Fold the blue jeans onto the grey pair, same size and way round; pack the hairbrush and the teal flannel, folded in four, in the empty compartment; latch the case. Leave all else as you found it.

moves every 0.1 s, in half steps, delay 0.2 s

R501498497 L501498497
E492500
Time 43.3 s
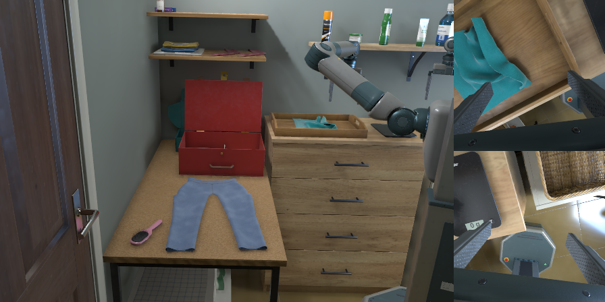C520 R764600729500600500592500461128e822545668 L651609749500600500592500461128e598545682

E471502
E440503
E406505
E378506
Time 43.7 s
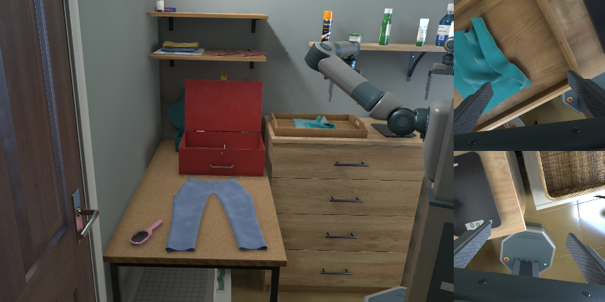C520 R764600729500600500592500461128e822545668 L651609749500600500592500461128e598545682

E358508
E348508
E350508
E363507
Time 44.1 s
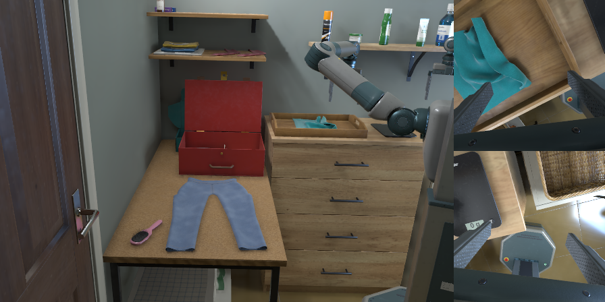C520 R764600729500600500592500461128e822545668 L651609749500600500592500461128e598545682

E387506
E419505
R502498496
hold
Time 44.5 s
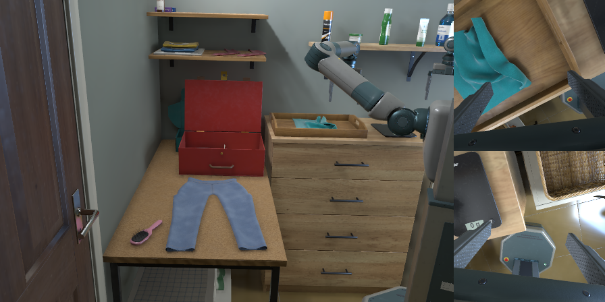C520 R764600729500600500592500461128e822545668 L651609749500600500592500461128e598545682

hold
hold
hold
hold
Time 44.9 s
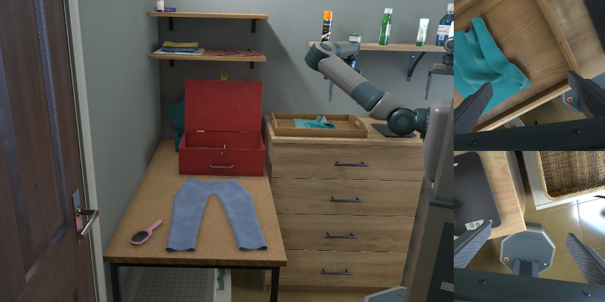C520 R764600729500600500592500461128e822545668 L651609749500600500592500461128e598545682

hold
B500500501
B500501506
B500502514
B500504522
B501506531
B501507539
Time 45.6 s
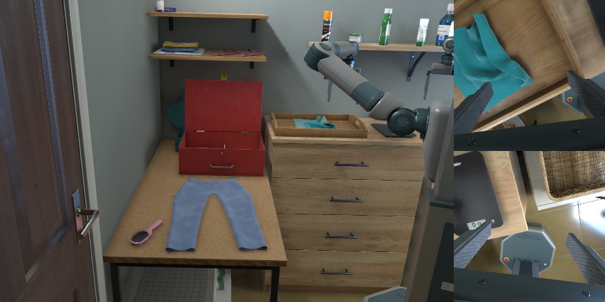C520 R760600730500600500593500464128e818545672 L646609747500600500593500464128e594545677

B500508547
B500509554
B501511561
L502496496 B501512567
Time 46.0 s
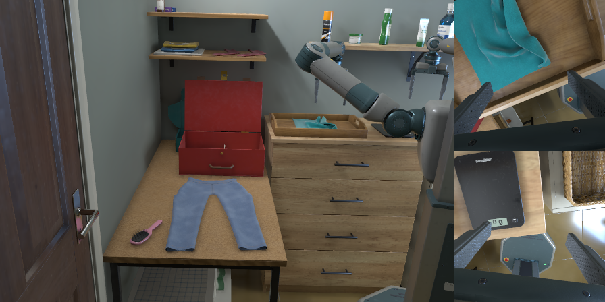C520 R739600735500600500597500475128e803545685 L624609738500600500597500476128e580545661

B500513571
B500513575
B500514579
B500514582
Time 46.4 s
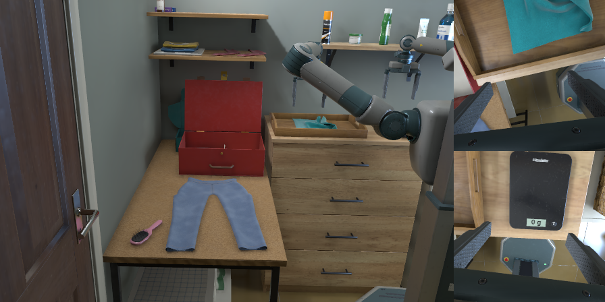C520 R704600738500600500600500495128e776545702 L591609717500600500600500496128e564545631

B500514583
B501514584
B501515583
B500514581
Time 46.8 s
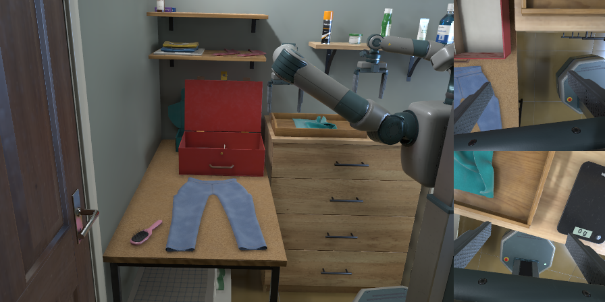C520 R663600731500600500598500520128e742545714 L559609683500600500598500520128e553545593

B500514579
B501513576
B501513572
B500512567
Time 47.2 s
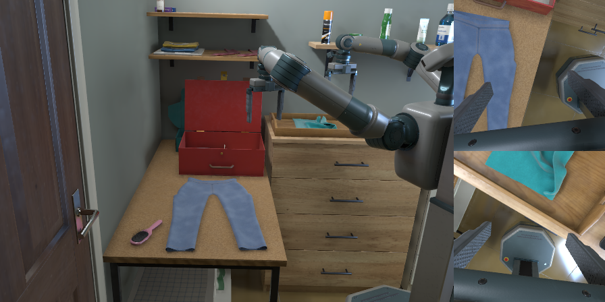C520 R626600715500600500590500543128e706545718 L536609644500600500590500543128e551545555

B500511561
B500509555
B501508548
B501507540
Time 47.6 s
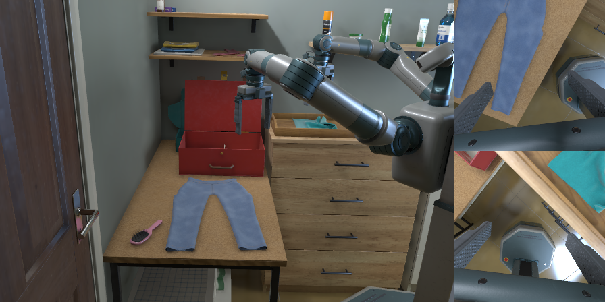C520 R599600695500600500580500560128e679545714 L524609608500600500580500560128e557545526

B500505531
B500504523
B500503515
B501501507
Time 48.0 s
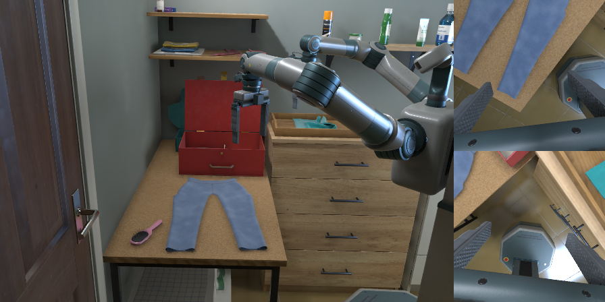C520 R585600682500600500573500568128e664545710 L521609588500600500573500568128e562545511

B503500507
B507500515
B512500526
B517500537
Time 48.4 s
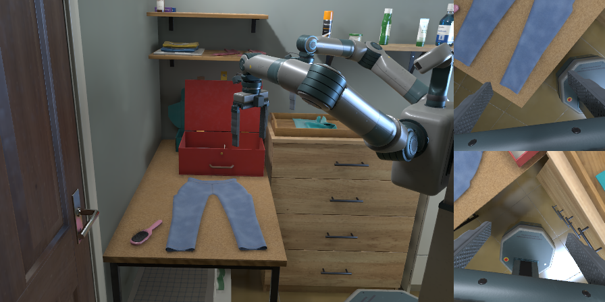C520 R582600679500600500571500570128e659545710 L521609582500600500571500571128e563545508

B521501547
B525502556
B529502564
B532502571
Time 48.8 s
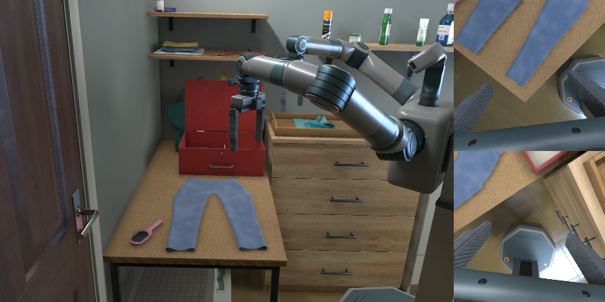C520 R566600670500600500562500578128e636545710 L516609567500600500562500579128e568545496

B534502575
B535503578
B535503580
B535503580
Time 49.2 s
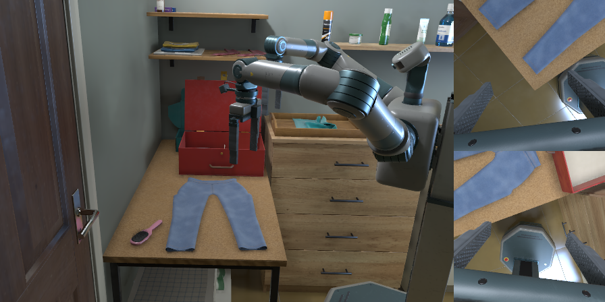C520 R541600650500600500544500590128e600545703 L514609538500600500544500590128e581545480

B535503578
B533503574
B530502568
B527502561
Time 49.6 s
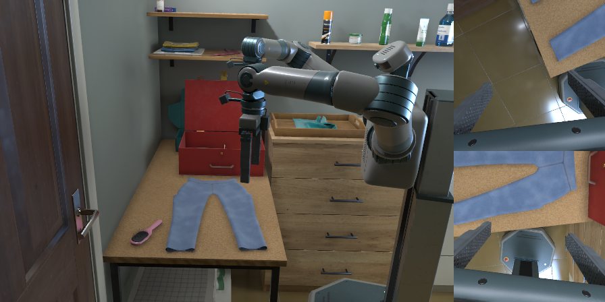C520 R519600621500600500522500598128e565545687 L519609506500600500521500598128e597545465

B524501554
B520501545
B516500535
B511500523
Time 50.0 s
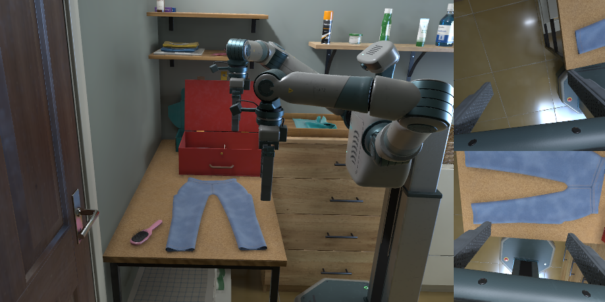C520 R507600597500600500504500600128e542545671 L528609484500600500504500600128e611545458

B505500512
hold
hold
hold
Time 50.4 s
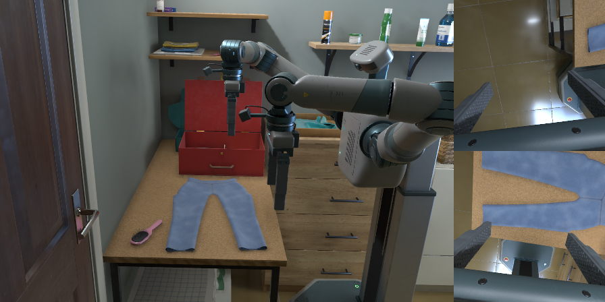C520 R504600588500600500498500600128e536545667 L531609477500600500498500600128e615545456

hold
R500500502
E489500
E465503
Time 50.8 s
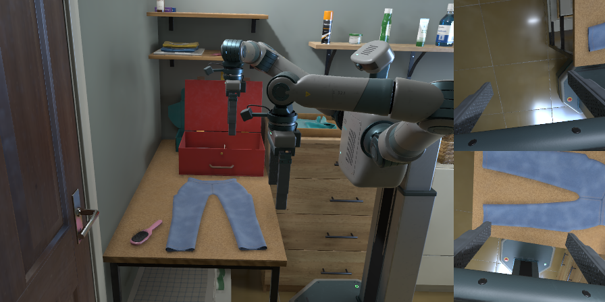C520 R504600588500600500498500600128e537545666 L532609477500600500498500600128e615545456

E431506
E401510
E382511
R502498502 E381511
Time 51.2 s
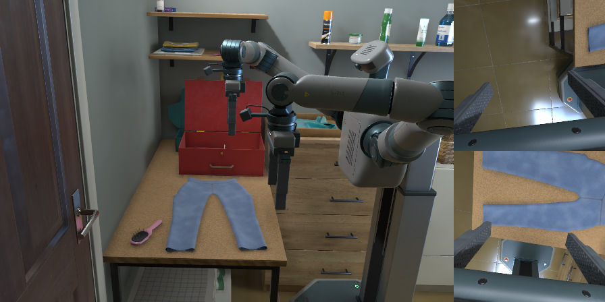C520 R504600589500600500498500600128e537545667 L532609477500600500498500600128e615545456

E399510
E432507
hold
hold
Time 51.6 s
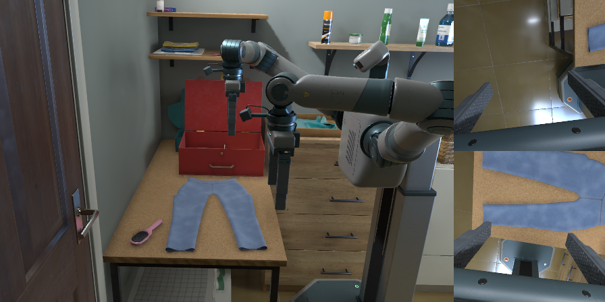C520 R504600589500600500498500600128e537545667 L532609477500600500498500600128e614545456

hold
hold
hold
hold
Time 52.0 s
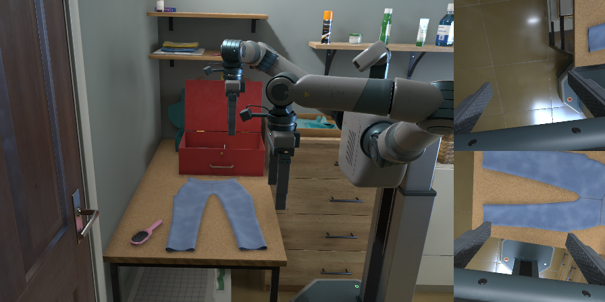C520 R504600588500600500498500600128e537545667 L532609477500600500498500600128e614545456

hold
B505498499
B516493497
B529487495
B539482492
B543479491
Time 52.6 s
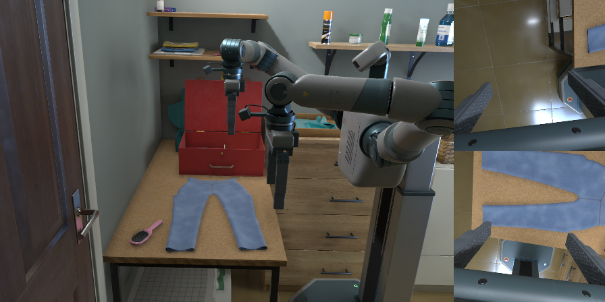C520 R501599590499600500499500600128e531545670 L528609479499600500498500600128e607545459

B542480491
B535484493
B524489495
B510495498
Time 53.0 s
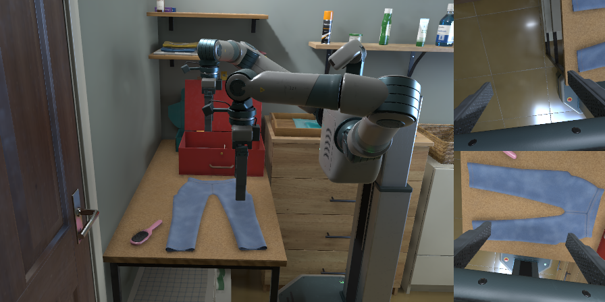C520 R480600604501600500502500600128e515545681 L504609492501600499501501600128e586545468

hold
hold
hold
hold
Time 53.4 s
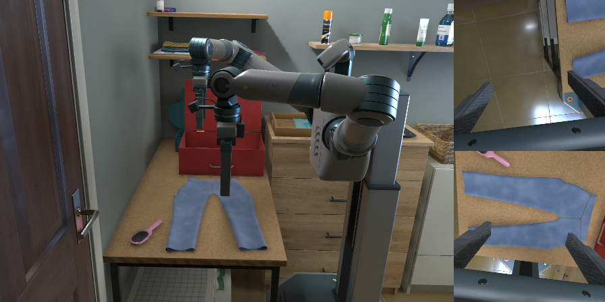C520 R478599605500600500502500600128e513545682 L501609493500600500502500600128e583545469

hold
hold
hold
hold
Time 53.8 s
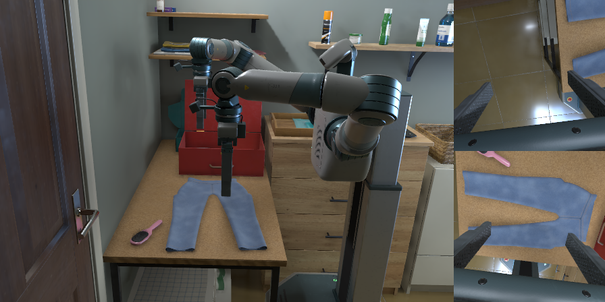C520 R477600606500600500502500600128e512545683 L500609494500600500502500600128e582545470

hold
hold
hold
R502496503 L502494503
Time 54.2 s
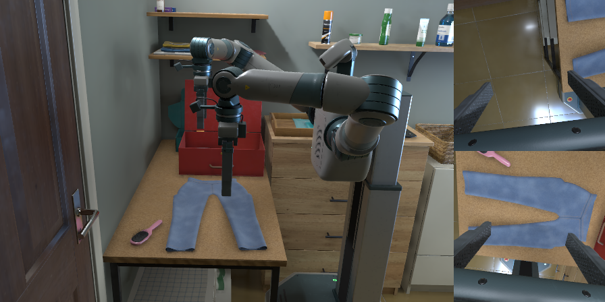C520 R478599606500600500502500600128e513545683 L501609493500600500502500600128e583545470

R504486502e500490496 L504484502e496488500
R504470502e500476496 L504470502e496474500
R504454502e498462494 L503456501e496458500
R504442502e498452494 L504442502e495448503
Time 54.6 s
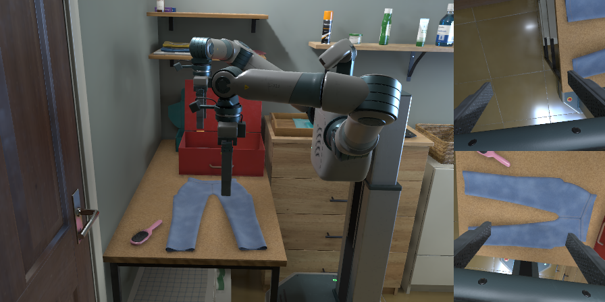C520 R477598606500600500502500600128e513543683 L501608493500600500502500600128e583543470

R504436502e500448493 L502436503e495442503
R502436503e500446493 L502436503e495442503
R502442503e498448494 L501440502e494444502
R501444502e498448494 L503444501e494446502
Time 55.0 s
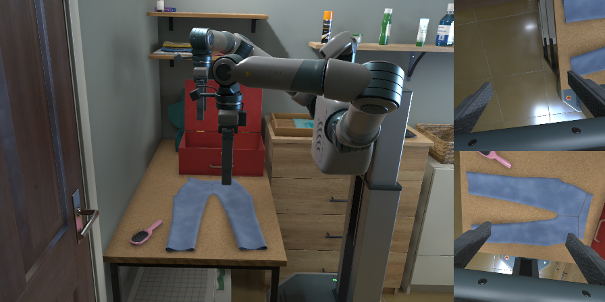C520 R477589606500600500502500600128e513534682 L501599493500600500502500600128e583534470

R503446501e497450495 L503444501e494446502
R504446502e497450495 L504446502e496446500
R504444502e498450497 L502442503e494446502
R502446503e498450497 L502444503e494446502
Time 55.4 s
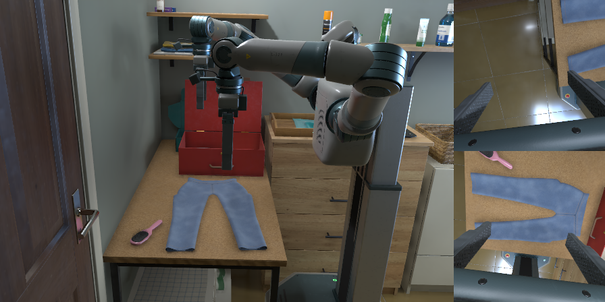C520 R477580606500600500502500600128e513525682 L501589493500600500502500600128e583525470

R502444503e498448494 L502442503e494446502
R502444503e498450494 L504444502e494446502
R504444502e498450494 L504446502e494448502
R504450502e497454495 L504450502e496450500
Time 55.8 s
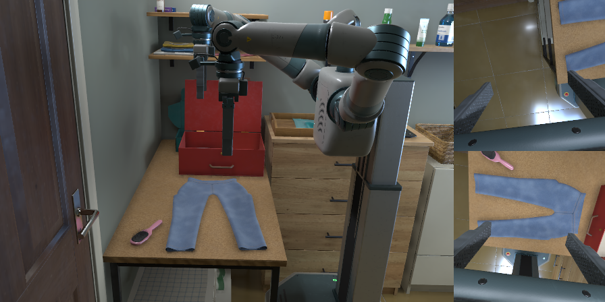C520 R477570606500600500502500600128e513516682 L501580493500600500502500600128e583516470

R504460502e494458499 L502460503e493454497
Re494472499 L502474503e493468497
hold
hold
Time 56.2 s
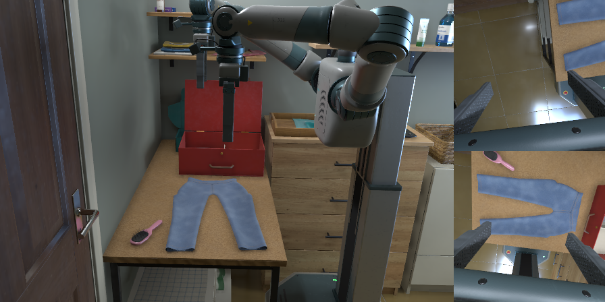C520 R478562606500600500502500600128e513508683 L501572493500600500502500600128e583508470

R501496502
L503496501
hold
hold
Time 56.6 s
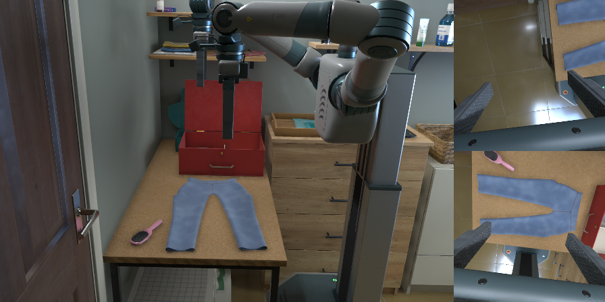C520 R477562606500600500502500600128e513507683 L500572493500600500502500600128e583507469

E504501
E523508
E552517
E578526
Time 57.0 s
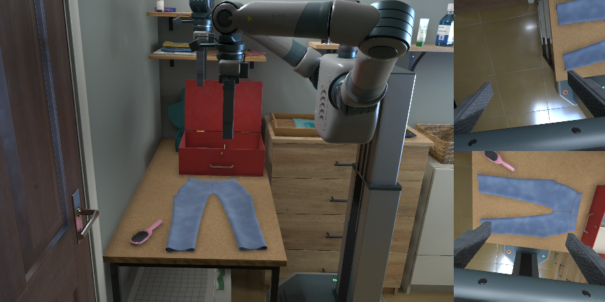C520 R477562606500600500502500600128e513507683 L501572493500600500502500600128e583508469

E586528
E571524
hold
hold
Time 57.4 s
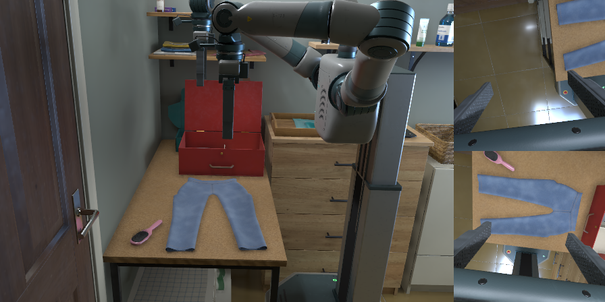C520 R477562606500600500502500600128e513507683 L501572493500600500502500600128e583508469

hold
hold
hold
hold
hold
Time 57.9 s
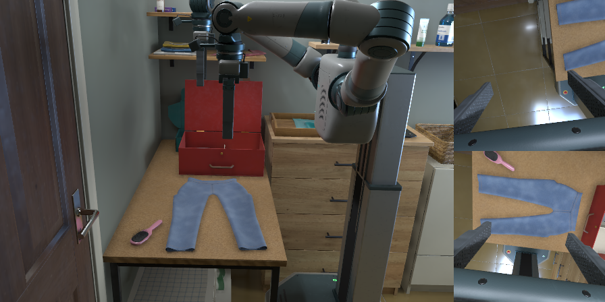C520 R477562606500600500502500600128e513507683 L501572493500600500502500600128e583507469

R503502510500504500500 L501502506500504500500
R503510518500508500500 L496510513500508500500
R499520535500516500500 L489524522500516500500
R497532549500524500500 L482536529500524500500
R495542565500532500500 L475548538500532500500
R497548573500536500500 L470556543500536500500
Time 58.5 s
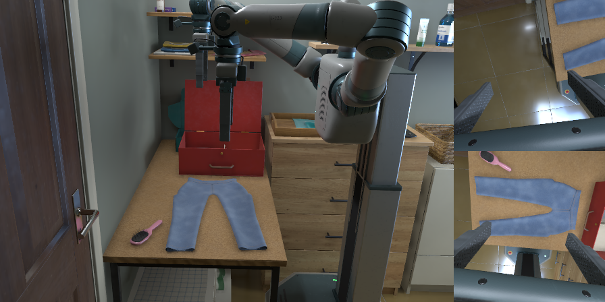C520 R477565610500600500510500600128e512508687 L499575496500600500510500600128e580508470

R496550579500540500500 L468560545500540502500
R496552581500540500500 L466562545500540502500
R496552579500540500500e506518570 L468564545500540502500
R496552579500540500500e508518568 L469564547500540502500
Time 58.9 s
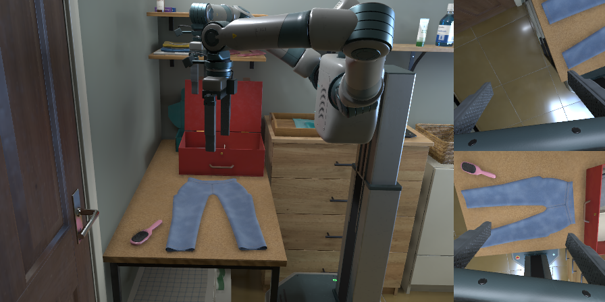C520 R476574622500600500532500595128e512511700 L493586503500600500532500595128e572509472

R496552579500540500500e510518565 L466562545500540502500
R496552579500540500500e510522565 L466562545500540502500
R496554581500540500500e511524563 L467562547500540502500
R496554581500542500500e511526563 L467562547500540502500
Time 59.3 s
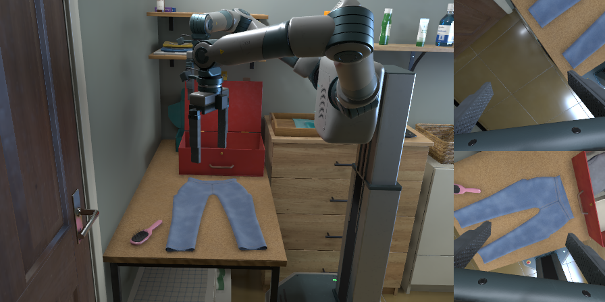C520 R475583636500600500553500585128e514514711 L487597510500600499553500585128e562511474

R496554581500542500500e513526561 L467562547500542500500
R496552579500540500500e513528559 L466562545502542500500
R496552579500540500500e514526557 L468564545502540502500
R494552580500540500500e516526554 L466562545502540502500
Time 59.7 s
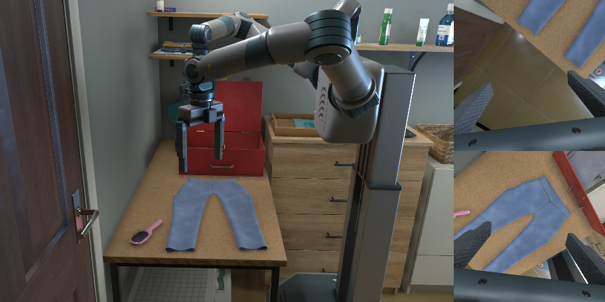C520 R474593649500600500572500569128e517518723 L481608518501600499572500569128e552514479

R496552579500540500500 L468562545500540502500
R495550576500538500500 L470558545500538502500
R498536555500528500500 L478542531500528502500
hold
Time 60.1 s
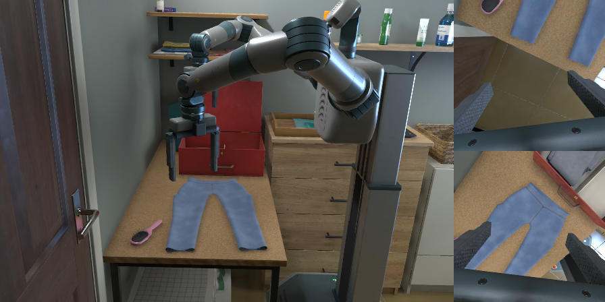C520 R472602662500600500587500550128e520522732 L475619526501600500587500550128e542518484

R503504510
hold
hold
L502498502
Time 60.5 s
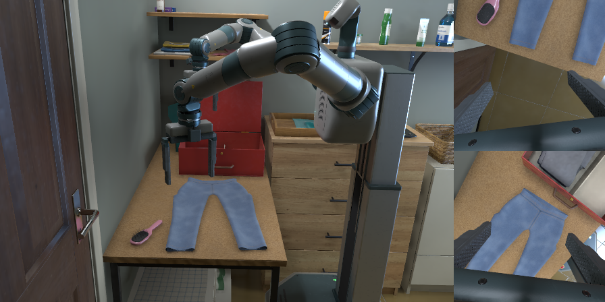C520 R472604666500600500590500544128e521524735 L473622528500600500590500544128e539519485

hold
hold
R502498502 L503496504
L505494503
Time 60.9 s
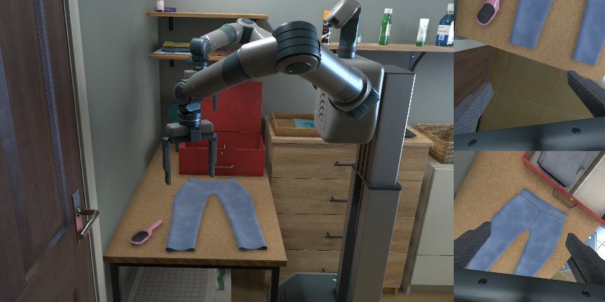C520 R472604666500600500590500544128e521524735 L473622528500600500590500544128e539519485

hold
hold
R503498504 L502498502
hold
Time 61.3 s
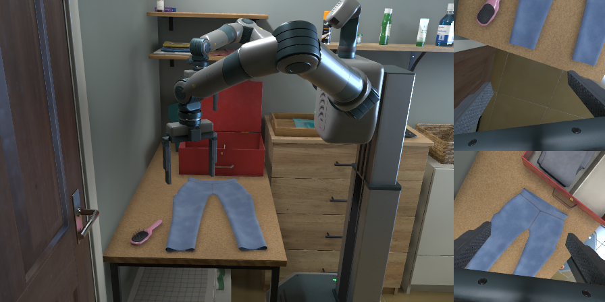C520 R472604666500600500590500544128e521524735 L474621528500600500590500544128e539519485

hold
Re501488492
Re505464481
R504498499e510444470
Re513432462
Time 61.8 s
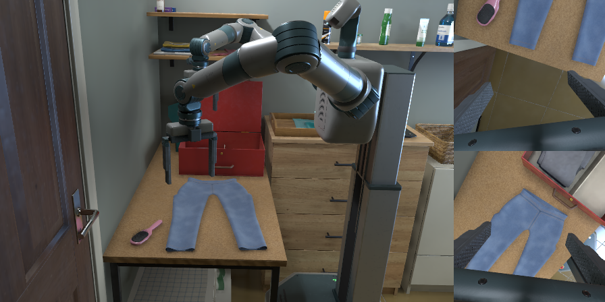C520 R472604666500600500590500544128e522521734 L474622528500600500590500544128e539519485

Re516430457
Re515432453
Re515434449
Re514438445
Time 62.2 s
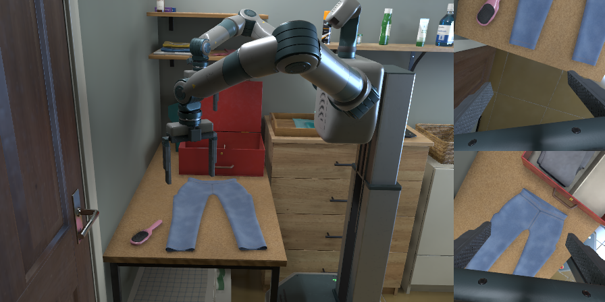C520 R472604666500600500590500544128e525509728 L474622528500600500590500544128e539519485

Re514440443
Re509458454
hold
R503498504
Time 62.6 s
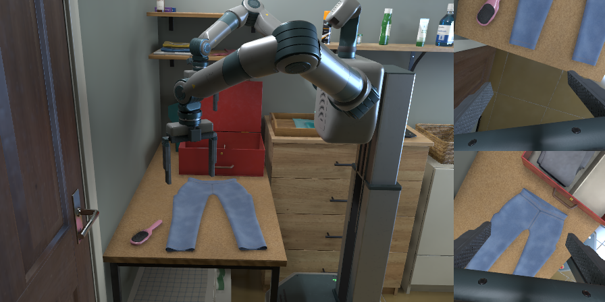C520 R472604666500600500590500544128e528499719 L474622528500600500590500544128e539519485

hold
hold
hold
R502498502
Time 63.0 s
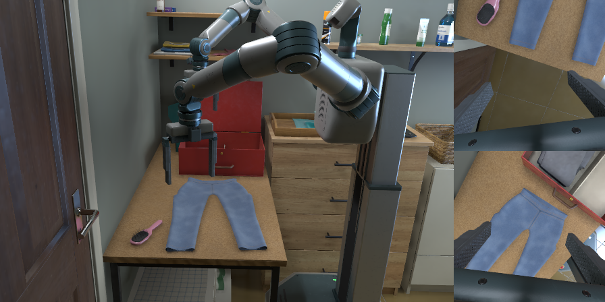C520 R472604666500600500590500544128e528498718 L474622528500600500590500544128e539519485

R502496502 L502496502
R502490502e495494495 L502488502e495494505
R502476502e495482495 L502476502e493482505
R502460502e495466495 L502460502e494466503
